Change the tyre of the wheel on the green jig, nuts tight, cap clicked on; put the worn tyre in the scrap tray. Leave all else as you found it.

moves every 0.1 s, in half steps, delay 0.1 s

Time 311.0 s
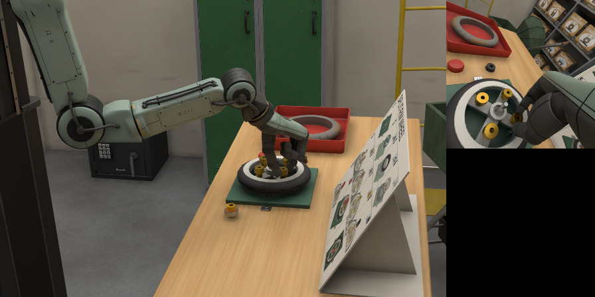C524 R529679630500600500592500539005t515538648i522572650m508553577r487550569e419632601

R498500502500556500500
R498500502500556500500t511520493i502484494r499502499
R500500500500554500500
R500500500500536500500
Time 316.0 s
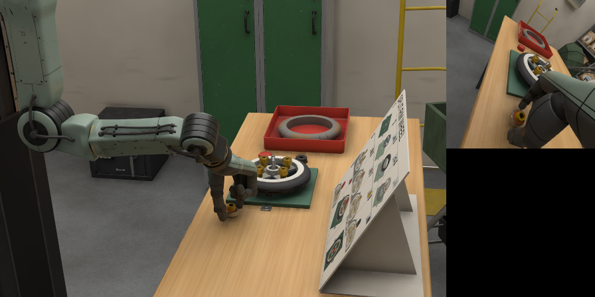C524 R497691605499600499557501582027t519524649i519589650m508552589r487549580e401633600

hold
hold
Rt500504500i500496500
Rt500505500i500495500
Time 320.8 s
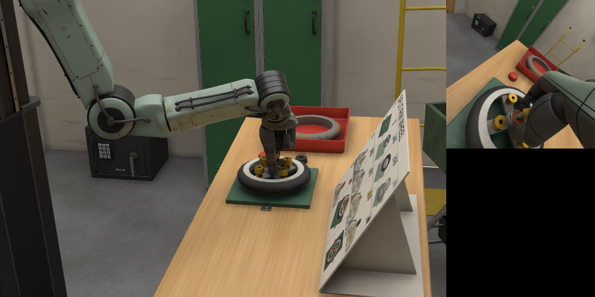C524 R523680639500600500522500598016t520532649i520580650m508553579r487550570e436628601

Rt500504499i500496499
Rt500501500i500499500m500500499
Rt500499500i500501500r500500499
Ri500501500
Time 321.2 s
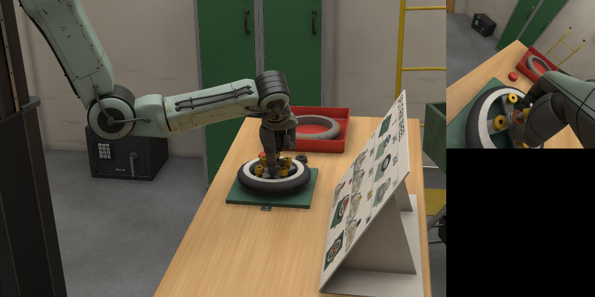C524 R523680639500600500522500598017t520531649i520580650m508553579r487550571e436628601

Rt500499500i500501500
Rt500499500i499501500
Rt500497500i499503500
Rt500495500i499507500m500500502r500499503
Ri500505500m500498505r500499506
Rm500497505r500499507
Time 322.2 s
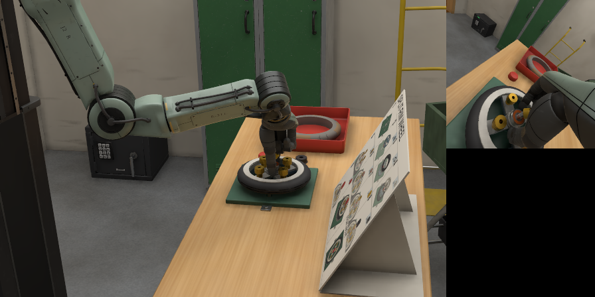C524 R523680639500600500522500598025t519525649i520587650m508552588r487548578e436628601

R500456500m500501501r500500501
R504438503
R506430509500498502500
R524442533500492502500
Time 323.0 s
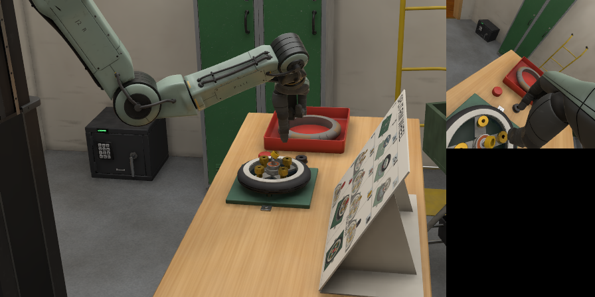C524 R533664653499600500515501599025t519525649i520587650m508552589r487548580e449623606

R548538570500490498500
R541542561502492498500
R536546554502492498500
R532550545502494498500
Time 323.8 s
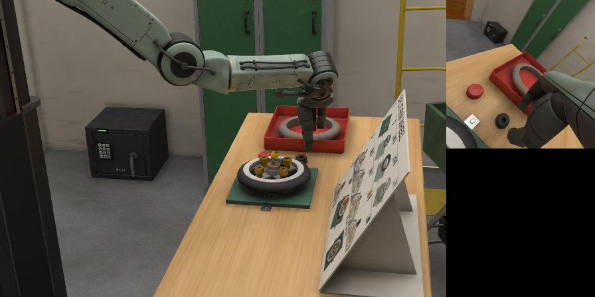C524 R547682674499600499504501600025t519525649i520587650m508552589r487548580e471606619

hold
hold
hold
hold
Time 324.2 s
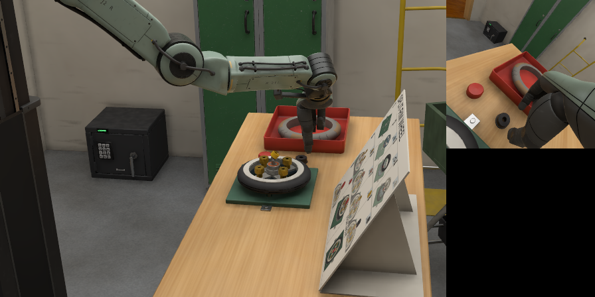C524 R547682674500600500504500600025t519525649i520587650m508552589r487548580e471606619

R502500500
R502500500
hold
R500500500500498500500
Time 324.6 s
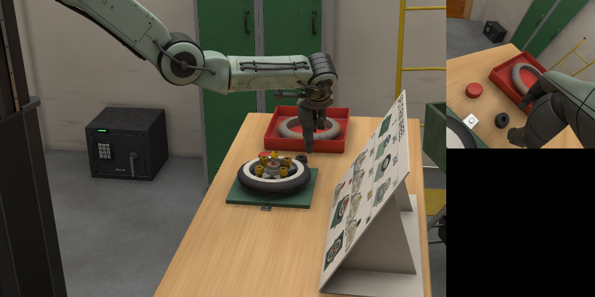C524 R548682674500600500504500600025t519525649i520587650m508552589r487548580e471606619

hold
R498502500
R490512500
R482524501
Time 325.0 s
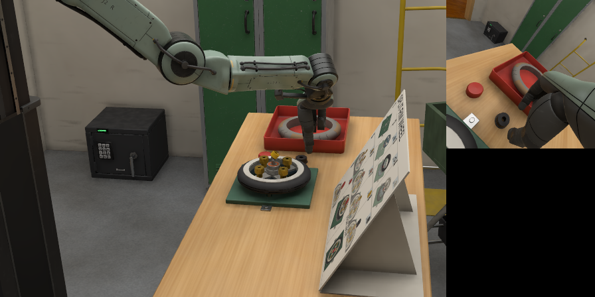C524 R547683674500600500503500600025t519525649i520587650m508552589r487548580e472606619

R480534500
R486536499
R494530499
R498520500
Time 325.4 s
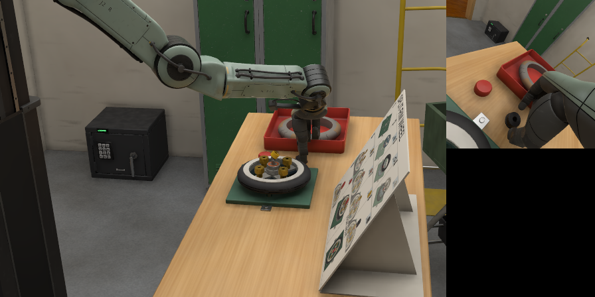C524 R544690674500600500503500600025t519525649i520587650m508552589r487548580e470608619

hold
R500502500
hold
hold
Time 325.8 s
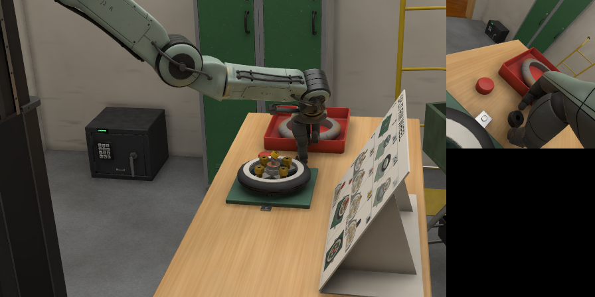C524 R544692674500600500503500600025t519525649i520587650m508552589r487548580e470607619

Rt500502500i500497500
Rt500505500i500494500
Rt500505500i500494500
Rt500505500i500494500
Rt500505500i501494500
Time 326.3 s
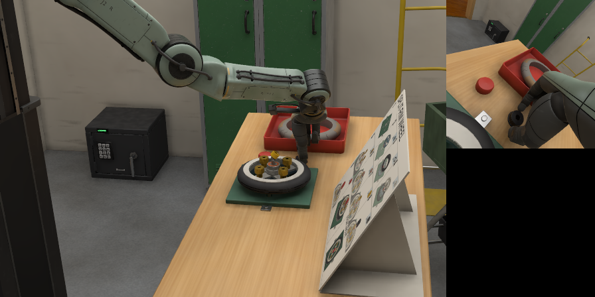C524 R544692674500600500503500600019t519529649i520582650m508552589r487548580e470607619

Rt500504500i501494500
Rt500505500i501493500
Rt500502499i500496499
Rt501510498i501490497m500500498r500500498
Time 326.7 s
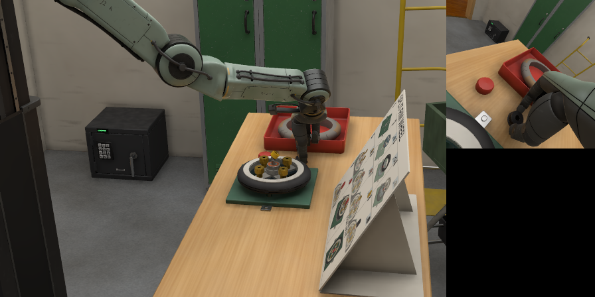C524 R544692674500600500503500600013t519533649i521577651m508553589r487548580e470607619

Rt502517495i503484494m500500496r500500496
R500496500t502520494i503482494
R498476498t502521494i503482494m500500496r500500496
R497450495502498500500m500500496r500500497
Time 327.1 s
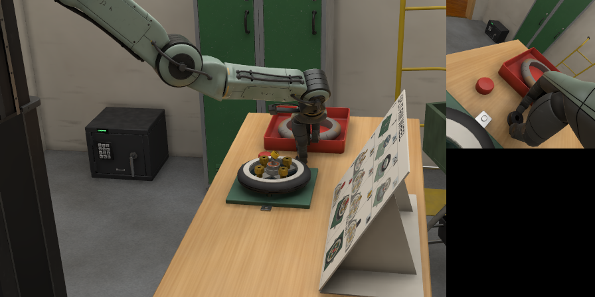C524 R544692674500600500503500600011t520534648i521575650m508553586r487548576e470607619

R491434484i503481494m500500496r500500497
R487426473500496500500m500500496r500501497
R477430459
R470436443500494502500m500500496r500501497
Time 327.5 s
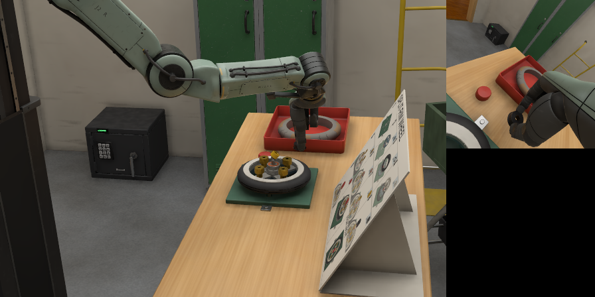C524 R542678671501600500501500600011t519534648i521575650m508553581r487549572e464612616

R465448430500492502500
R460458423500492502500m500500497r500501497
R457472418500492502500m500501498
R455486414500492502500
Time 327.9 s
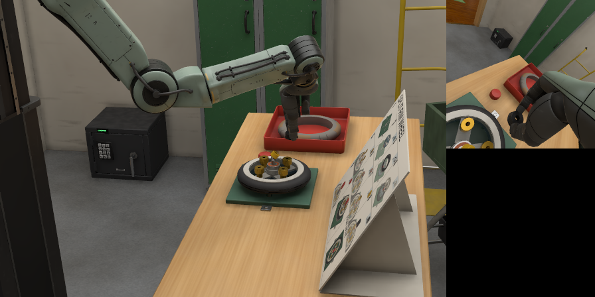C524 R535666657501600501497499600011t519534648i521575650m508553577r487550569e457619609

R461504425500492502500t503520495r500501499
R470520443500494502500
R482522466497496504500
R492512486
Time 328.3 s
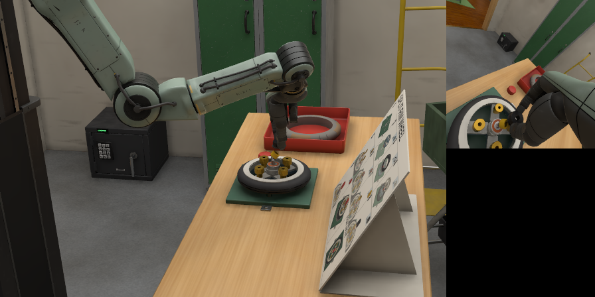C524 R526666641501600501492499600011t519534649i521575650m508554576r487551568e449623603

hold
hold
R492508500500498500500
R486516499
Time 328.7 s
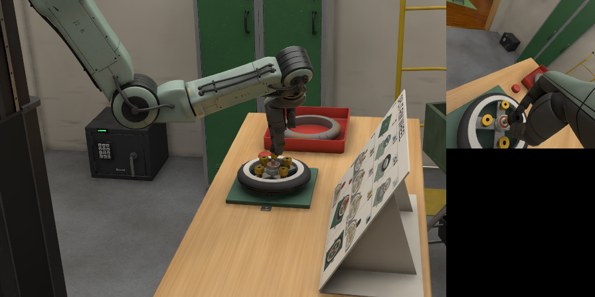C524 R526668640500600500491500600011t519534649i521575650m508554576r487551567e449623602

R488520500
R496516499500506500500
R500510500500532500500
R500504498500560500500
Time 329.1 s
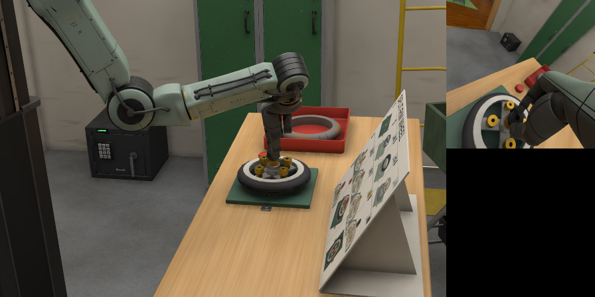C524 R523671639500600500492500600011t519535649i521576650m508554576r487551567e446624602

R500502498500572500500
R500504498498574500500
R500504498498576498500
R500502498500576498500
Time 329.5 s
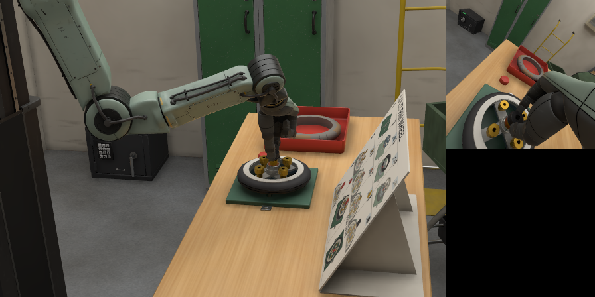C524 R523671639499600500540501592011t519535649i522575650m508554576r487551567e433629601

R500502498500572498500
R500504498500566500500t504519494
R500502500500546498500
R500502500498520498500
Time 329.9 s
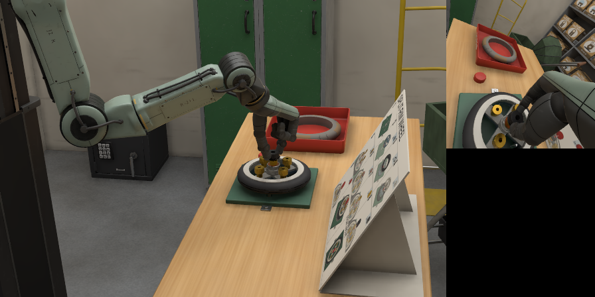C524 R523671639499600500581500558011t519535649i522575650m508554576r487551567e420632601

hold
hold
Rt502513497i501487496
Rt500503499i500497499
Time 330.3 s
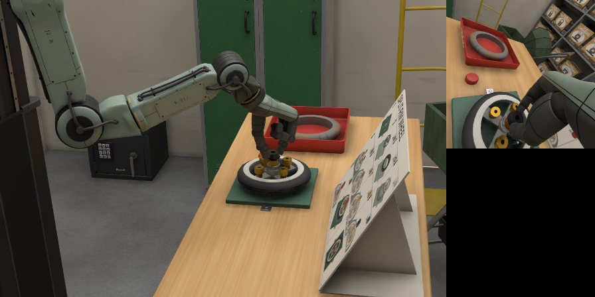C524 R523671639500600500586500551011t520534648i522575650m508554576r487551567e418632601

Rt500499500i500501500
hold
Rt500499500i500501500
Ri500501500
Rt500497500i500503500
Rt500495500i499507500m500499505r500498504
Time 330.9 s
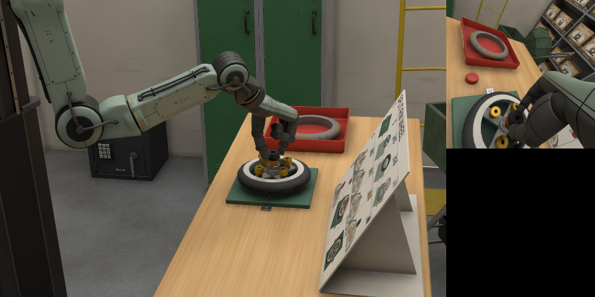C524 R523672639500600500586500551015t520532649i521578650m508554576r487551567e418632601

Ri499505500m500498508r500497507
Rt500499500m500498509r500498509
R497500504m500500507r500499507
R491502515t500502500m500500503r500500505
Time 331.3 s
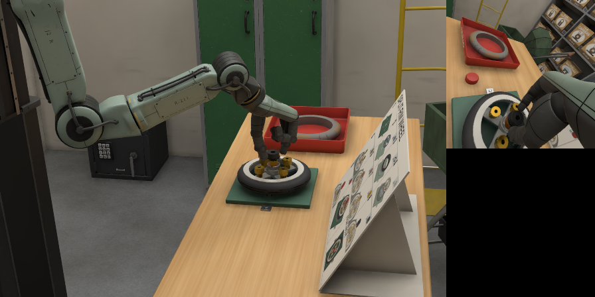C524 R523672639500600500586500551020t519528649i520583650m508552584r487549575e418632601

R482504521m500500503r500500503
R476502508m500500503
R480500486
R503500464
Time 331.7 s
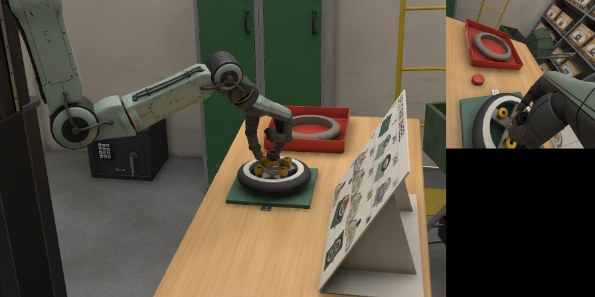C524 R520672641500600500586500551019t520529649i520583650m508552589r487548579e415633601

R526502458
R544502482i499494499
R541500518i500493498
R512500543i500498499
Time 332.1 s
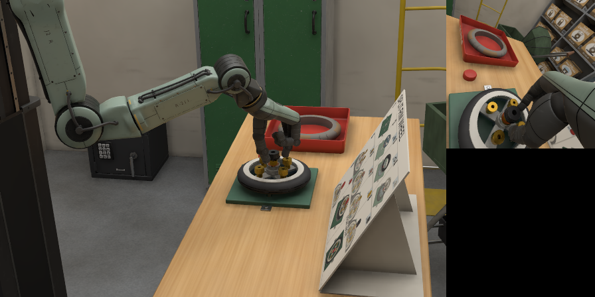C524 R526672637500600500586500551019t519529649i520583650m508552589r487549579e418632601

R477500544500500500500
R454500518t505506500
R458500484t506508500
R490500457t502503500
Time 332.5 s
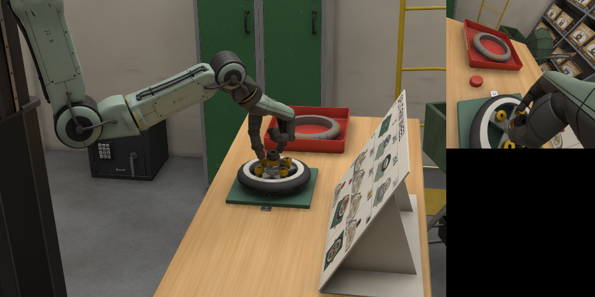C524 R520672642500600500586500551019t519529649i520582650m508552589r487549579e417633602

R523500455
R544502482t499499500
R541502518i499494500
R512500543i500498500
